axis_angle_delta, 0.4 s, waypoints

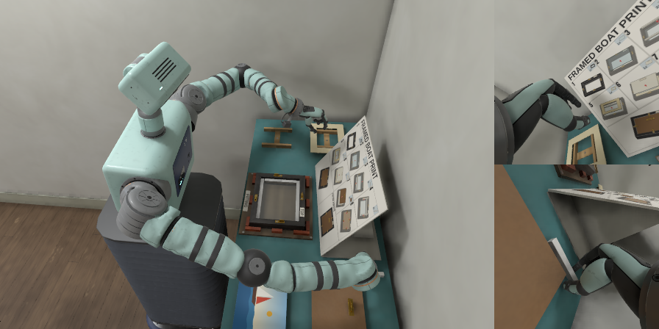R 666 -151 4, 39 -1 -92, 0 100 -1, 13, tips 13 21 105, 13 57 105, 6 36 62. L 511 277 223, 34 6 -94, -92 -19 -34, 12, tips 13 -22 104, 12 -57 106, 5 -36 62. Base. Camera 404 -717 1017, -12 70 -70, 99 12 -4

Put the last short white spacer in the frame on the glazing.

right position: 0.0 0.0 -0.1; rotation: 0.64 -0.77 -0.03 0.6; gripper: 0.3; thumb: 0.0 0.8 0.0; index: 0.0 -0.7 0.0; middle: 0.0 0.0 0.0
left position: 0.0 0.1 0.0; gripper: 1.3; thumb: 0.0 0.0 0.0; index: 0.0 0.0 0.0; middle: 0.0 0.0 -0.1
base: 0.1 0.0 0.0
